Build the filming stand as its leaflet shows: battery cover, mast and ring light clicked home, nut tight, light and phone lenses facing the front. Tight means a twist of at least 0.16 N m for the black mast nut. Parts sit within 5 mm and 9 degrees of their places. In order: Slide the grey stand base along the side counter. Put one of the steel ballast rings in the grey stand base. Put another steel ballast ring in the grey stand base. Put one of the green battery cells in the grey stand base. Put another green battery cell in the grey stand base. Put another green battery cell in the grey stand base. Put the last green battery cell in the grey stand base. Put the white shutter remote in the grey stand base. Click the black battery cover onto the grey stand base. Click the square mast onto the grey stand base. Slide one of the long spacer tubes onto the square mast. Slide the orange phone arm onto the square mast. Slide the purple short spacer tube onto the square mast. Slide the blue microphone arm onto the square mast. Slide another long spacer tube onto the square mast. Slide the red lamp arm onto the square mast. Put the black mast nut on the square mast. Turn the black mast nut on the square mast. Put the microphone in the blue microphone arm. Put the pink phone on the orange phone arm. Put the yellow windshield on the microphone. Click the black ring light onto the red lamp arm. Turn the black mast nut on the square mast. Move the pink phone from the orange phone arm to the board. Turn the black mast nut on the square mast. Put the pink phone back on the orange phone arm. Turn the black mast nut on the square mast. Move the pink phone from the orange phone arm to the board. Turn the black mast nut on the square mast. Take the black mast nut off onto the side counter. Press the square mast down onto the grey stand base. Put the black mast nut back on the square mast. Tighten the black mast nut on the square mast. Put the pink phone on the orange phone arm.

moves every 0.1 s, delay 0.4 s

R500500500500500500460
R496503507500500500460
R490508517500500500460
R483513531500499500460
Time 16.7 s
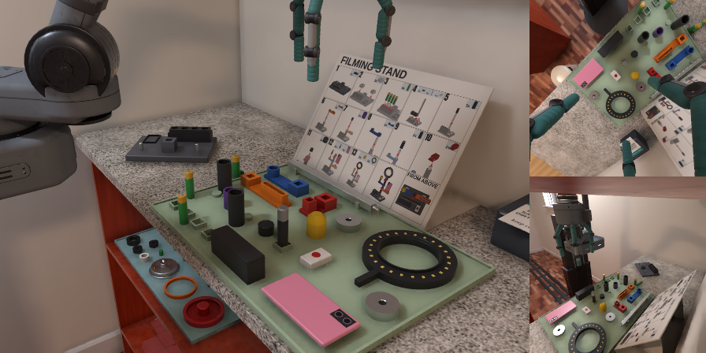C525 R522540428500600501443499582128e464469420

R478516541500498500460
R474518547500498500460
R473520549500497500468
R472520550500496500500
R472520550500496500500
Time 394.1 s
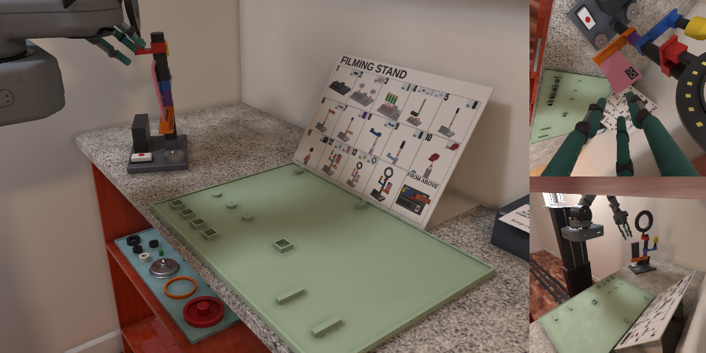C525 R429545512562576519487487598042e409449464

R515485501509523518500
R515485503508524517500
R515487507508525516500
R514489510507525516500
R513492515506526515500
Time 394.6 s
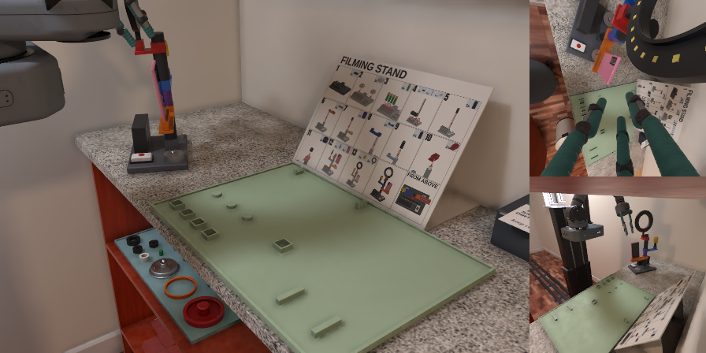C525 R435538511542590515530471591042e424442452

R510496519505526515500
R505502523505526515500
R500505525504526515500
R497506526504527514500
R494507527503527514500
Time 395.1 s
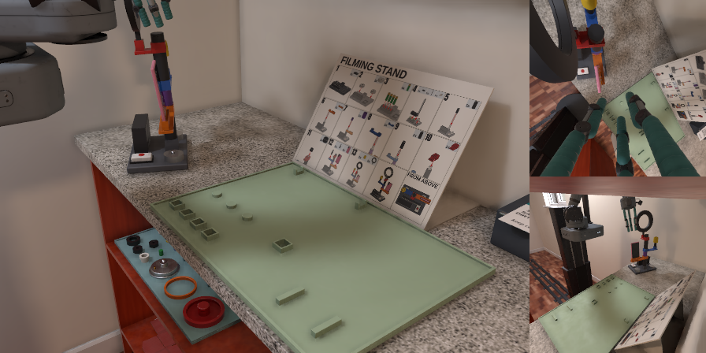C525 R443532517517598512579479557042e433443452

R491509528502526514500
R490509528501524514500
R490508525501520511500
R490507521501515508500
R490505518501509505500
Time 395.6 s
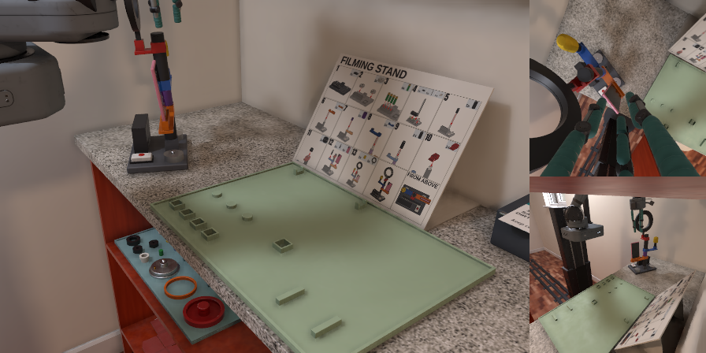C525 R441535532496599514599503510042e438449465

R491504517501505503500
R491504517
R493504516
R495503509
hold
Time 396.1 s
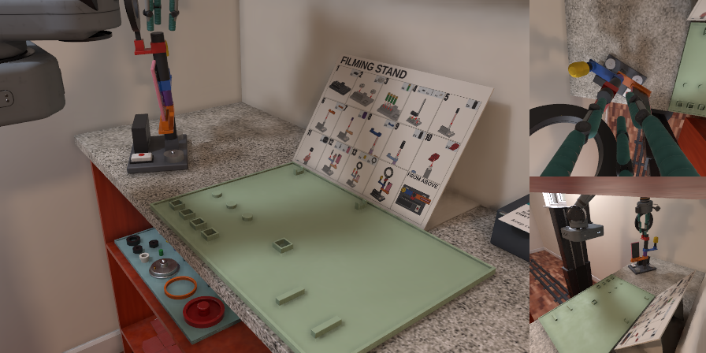C525 R436538542486598516598516486042e440454475

hold
hold
R500503501
R499507502
R499510502e500507503
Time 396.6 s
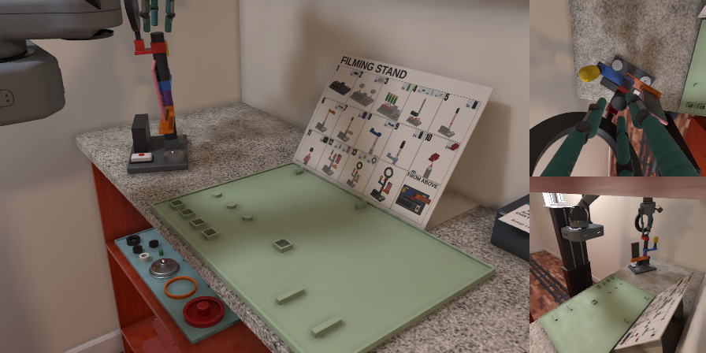C525 R433540548486598517597517485042e439455478

R500510501e501509504
R500508501
R501506500500500501481
hold
R501501501
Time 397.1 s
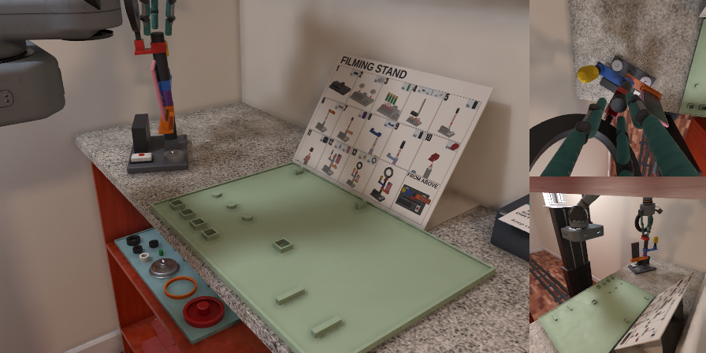C525 R433543548486598517597517485042e439458479

hold
R500500500
hold
R500500500500499500500
R500500500500492499500
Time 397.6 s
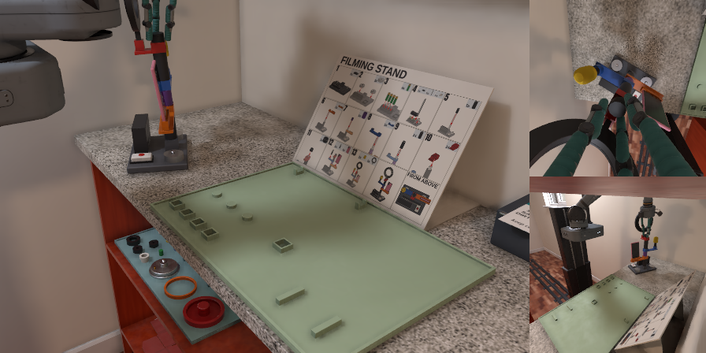C525 R433545548485597516597518485032e439459480

R500500501499484499500
R501500501499473499500
R501500501499465499500
R500500502499458499500
R500500502499453498500
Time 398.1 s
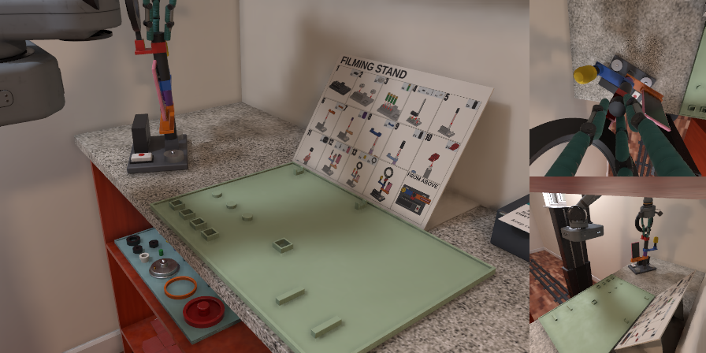C525 R433545549484598514599517496031e440459481

R499500501499452498500
R499500500499453498500
R499500499499456498500
R499500499499461498500
R499500499500470499500
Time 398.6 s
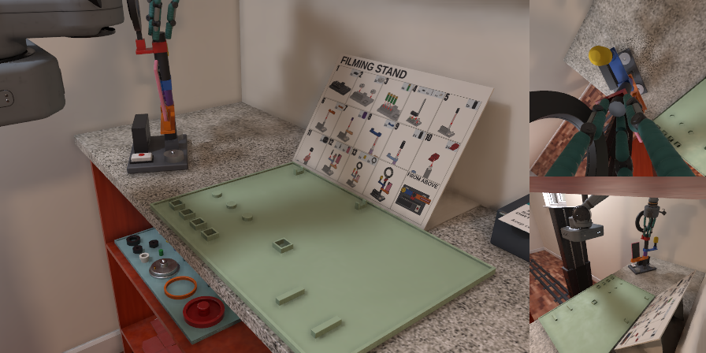C525 R434545549481598500579515560031e440463493

R499500499500479499500
R499501499500488499500
hold
hold
hold
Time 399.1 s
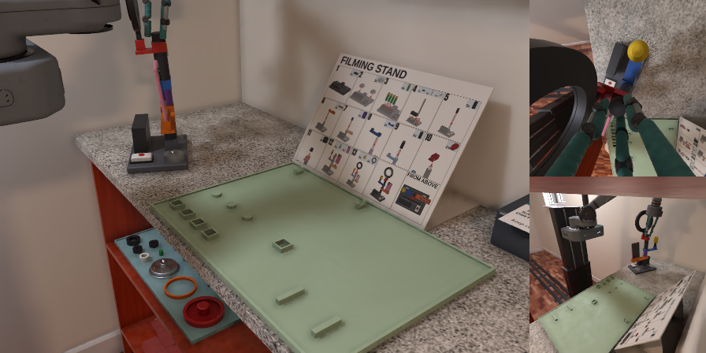C525 R433545549488599488523514596031e435464500

R501501500500500500510
R501501500500500500507
R500500500
hold
R500499500500507500500
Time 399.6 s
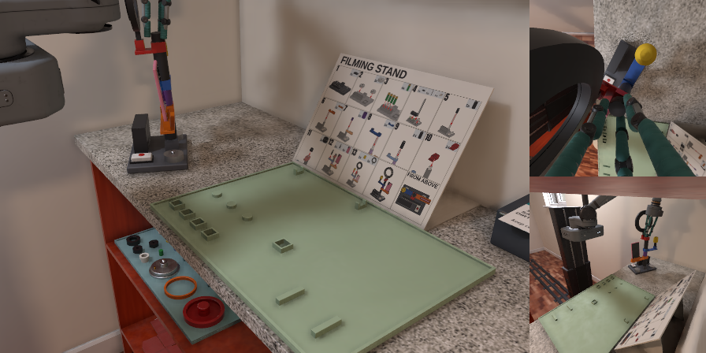C525 R433545549490599488516514598031e435464500

R500500499500518501500
R500500499501531502500e510502487
R501500499502542502500
R501499498502548502500
R500499499501550502500
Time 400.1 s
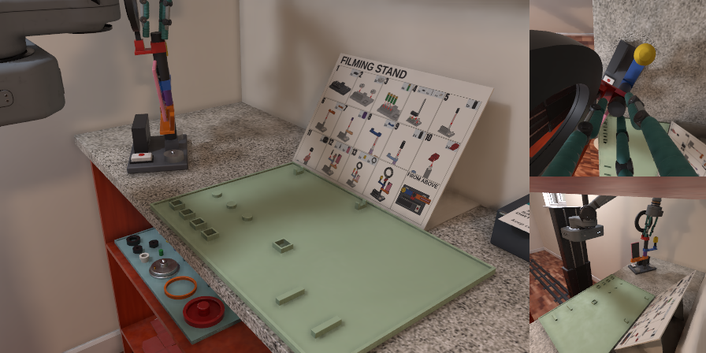C525 R433545549489599488523514596038e436463499

R499499500501551503500
R499500500502550503500
R500500499502545502500
R501499499501537502500
R500499500500525501484
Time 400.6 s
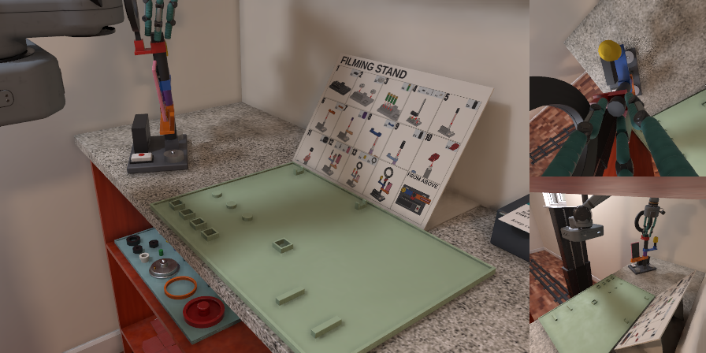C525 R433545549482598503586514549038e440461488

R500501501500511500500
R500501501500503500500
hold
hold
hold
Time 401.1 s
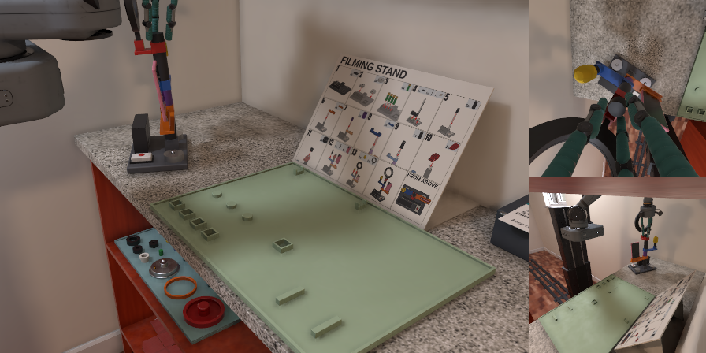C525 R433545548486598516597517485035e439458480

R500500500500495500500
R500500501499488500500
R501500502499479500500
R501500502499470499500
R500500501499462499500
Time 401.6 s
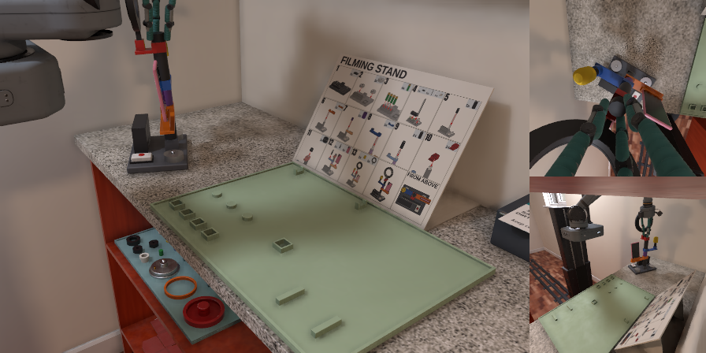C525 R433545548485598516598517487031e439458480

R500500501499456499500
R500500501498453498500
R499500501499452498500
R499500500499454498500e493510521
R499500499499458498500
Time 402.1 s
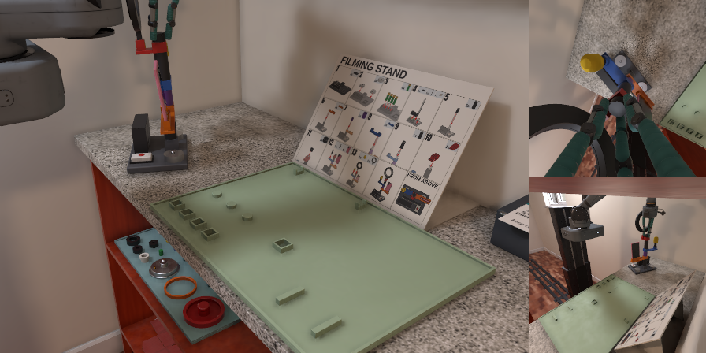C525 R434545549481598506592516536031e440461489

R499500499500465498500
R499500499500474499500
R499500499500484499510
R500500499499493500507
hold
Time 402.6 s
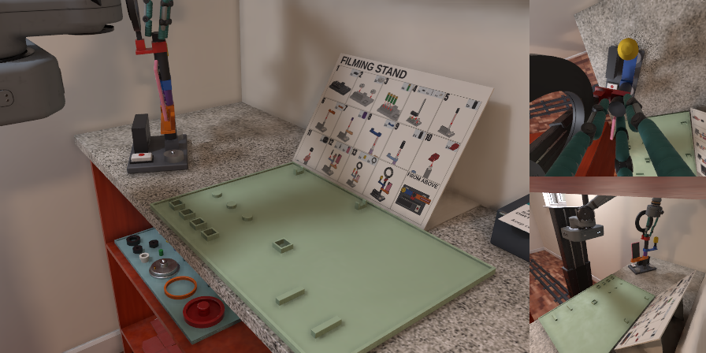C525 R433545549486599490535514592031e437464499

R500501501500500500500
R500500500501507500500
R500500499501519501500
R501499499501531501500
R500500499501542502500
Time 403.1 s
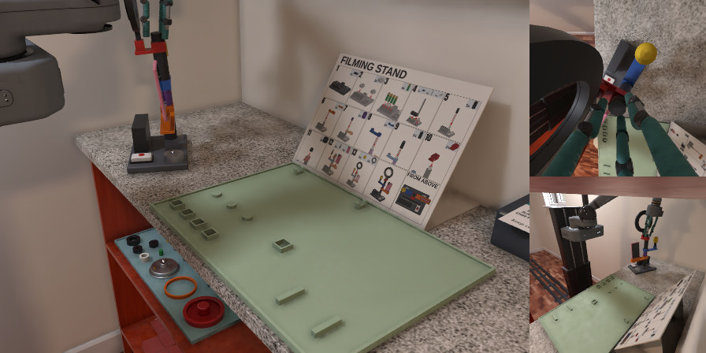C525 R433545549489599487516515598038e435465501

R500500499501548502500
R500499499502550502500
R500499499502550502500
R500499499502550503500e502494472
R500500500502546503500
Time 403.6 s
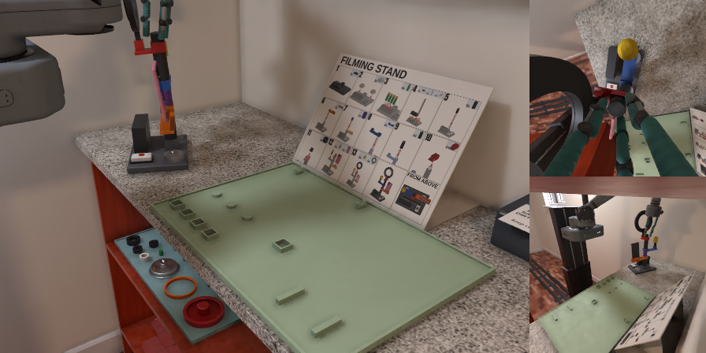C525 R433545549483598496563514577038e439463493

R500500500501538502500
R500500500500525501484
hold
R500500500500502500500
hold
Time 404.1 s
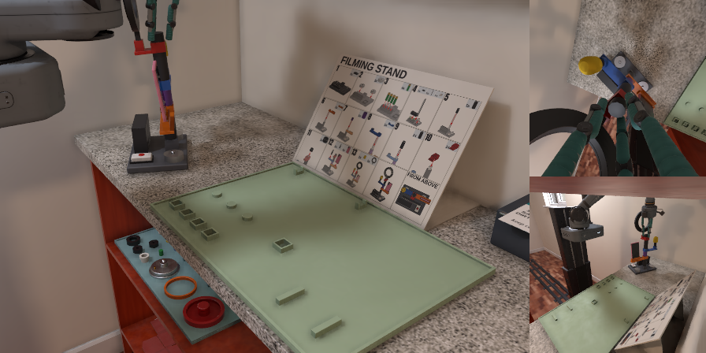C525 R433545548484598514599516500038e439459481

hold
hold
R500500501500496500500
R501500501499488500500
R501500502499478500500
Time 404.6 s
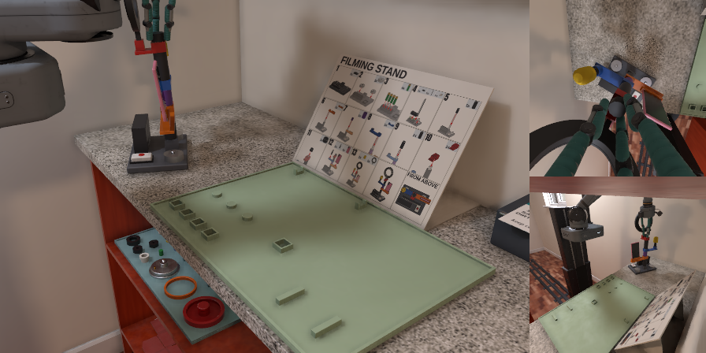C525 R433545548486598516597517485032e439458479

R501500502499470499500
R500500502499462499500
R500500501499456499500
R499500501499453498500
R499500501499452498500
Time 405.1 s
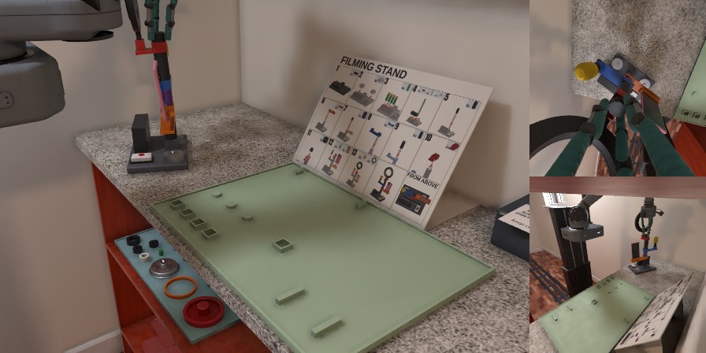C525 R434545549483598512598516508031e440460484

R499500500499454498500
R499500499499459498500
R499500499500466499500
R499500499500474499500
R499500499500483499500
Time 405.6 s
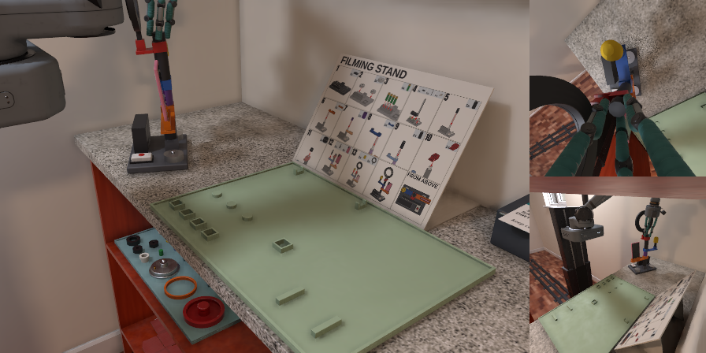C525 R434545549483598495561515578031e438463497

hold
hold
hold
R500500500500500500510
R500500500499500500507
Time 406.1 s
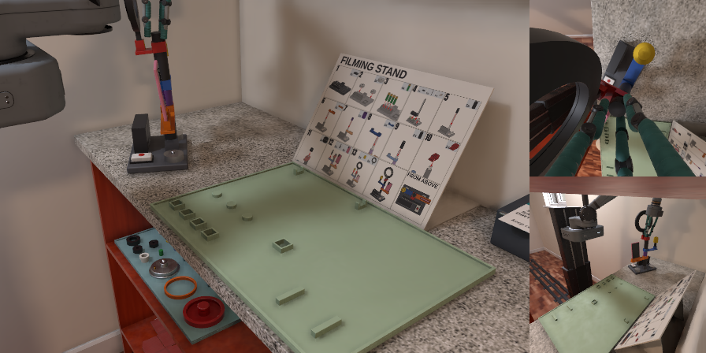C525 R433545549490599488517514598031e435464500

hold
hold
R500500500501506501500
R500500499501518501500e507502491
R501500498501531501500
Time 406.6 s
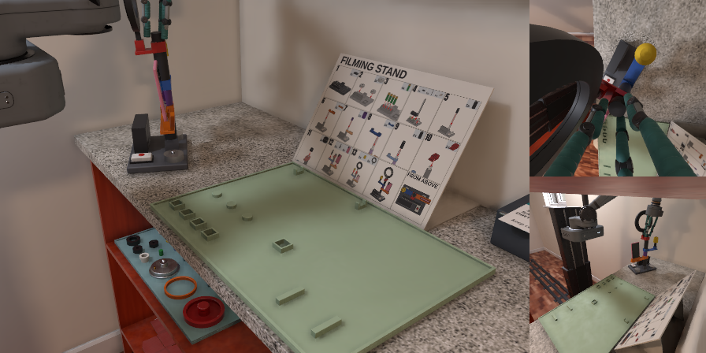C525 R433545549490599487517515598039e435464501

R501500499501542502500
R501500500502548502500
R500499499502550502500
R500499499502550502500
R500499499501550503500
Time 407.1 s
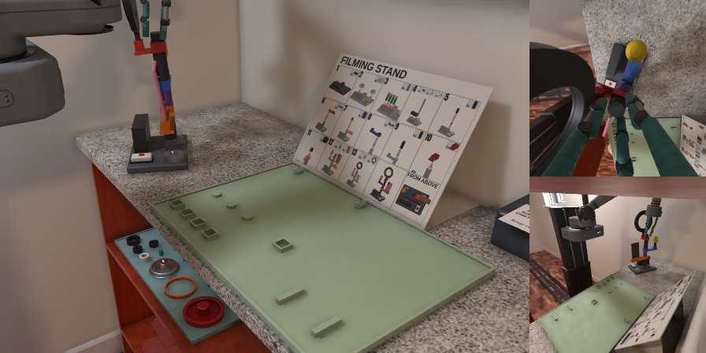C525 R433545549484599494555514582039e438464496

R500500499501546503500
R500500500501537502500
R499500500501525501484
hold
R500500500500502500500
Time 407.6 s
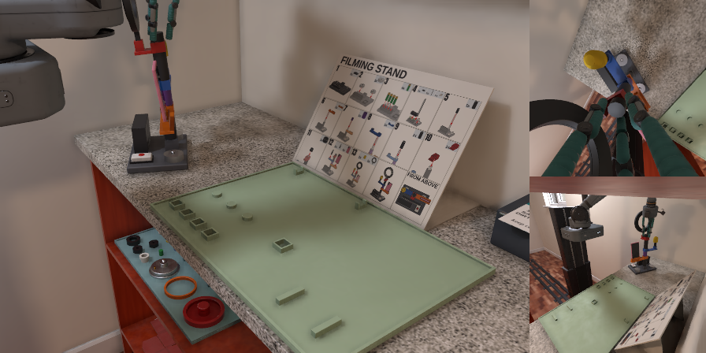C525 R433545548483598511598516514039e440459483

hold
hold
R500500500500500500500
R500500501500495500500
R501500502499486500500
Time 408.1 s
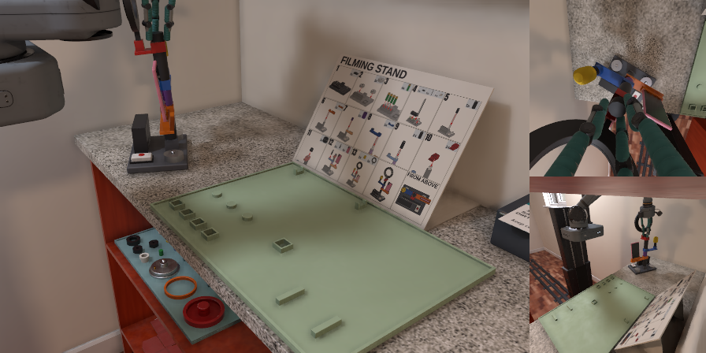C525 R433545548486598517597517485032e439458480

R501500502499476500500e505509513
R501500502499467499500
R500500500499465499500
R499500499500469499500
R499500500500479499500
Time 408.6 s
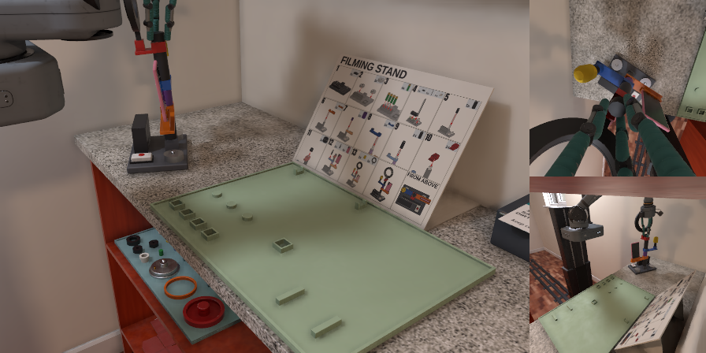C525 R433545549484598513599517499032e440460483

R501500502499490500500
R503500505498497501500
R504500506498500502500
R503501506498500502500
R502501504
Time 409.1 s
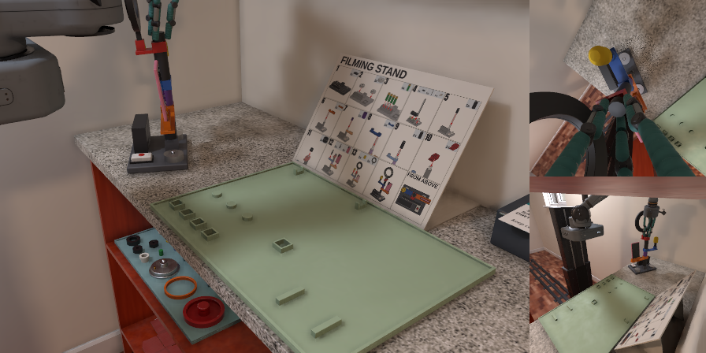C525 R433545549481598503587515547031e440462490

R501501502499500500500
R501501501
hold
hold
hold
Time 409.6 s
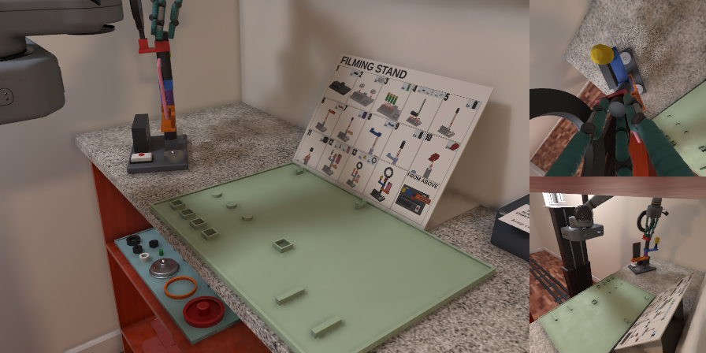C525 R435545552479598499586519547031e441464495

hold
R500504501
R501506501
R501509501
R501511501
R501512501
